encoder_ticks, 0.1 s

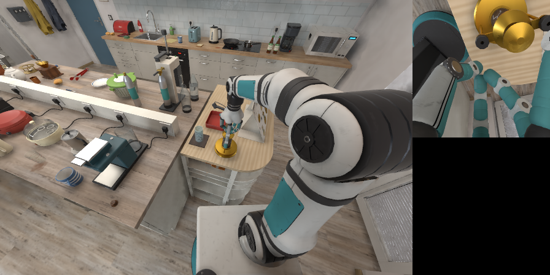R joints -7 5 112 -1 63 97, 510 51 254, 2 -2 -100, 0 -100 2, 6, tips 0 -10 147, 110 -35 132, 7 8 147, -7 8 147, -110 -35 132. Torso joints 735. Base. Camera 19 185 777, 65 -2 -76, -2 -100 0
1970,2100,3319,2035,2760,3154,6,0,-10,147,110,-35,132,7,8,147,-7,8,147,-110,-35,132,735,0,0,2048

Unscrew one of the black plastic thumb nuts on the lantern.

1969,2119,3319,2041,2741,3153,5,0,-11,147,114,-37,128,6,9,147,-6,9,147,-114,-37,128,735,0,0,2048
